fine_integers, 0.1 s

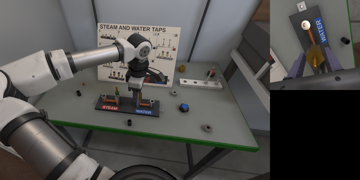R 633 58 88, 0 0 -100, -100 9 0, 47. Base. Head 8 46. Camera 250 12 515, 69 10 -72, 15 -99 0
63265,5825,8767,21157,-23219,-49,4731,0,0,0,1481,8009

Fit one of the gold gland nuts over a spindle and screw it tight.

63292,5807,8740,26131,-17422,-40,4731,-8,3,1,1478,8008
